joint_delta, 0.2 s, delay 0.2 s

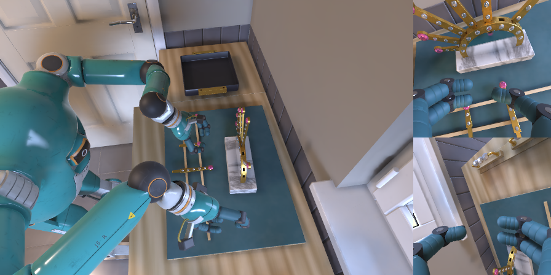R joints 143 92 -98 107 82 -74 -116, 598 -350 261, 62 -15 -77, -73 26 -64, 40, tips 0 -29 129, 12 28 131, -12 28 130. L joints 102 28 -49 101 44 -109 147, 569 -25 137, 59 0 -81, -25 -95 -19, 24, tips 0 21 130, 12 -20 131, -12 -20 131. Torso joints 396. Base. Camera 538 -531 853, 4 59 -81, 100 -10 -2

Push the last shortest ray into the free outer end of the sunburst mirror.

R500500500500500500500501t500500500i500500500m500500500 L527565487420737507551501t500500500i500500500m500500500 B500500500
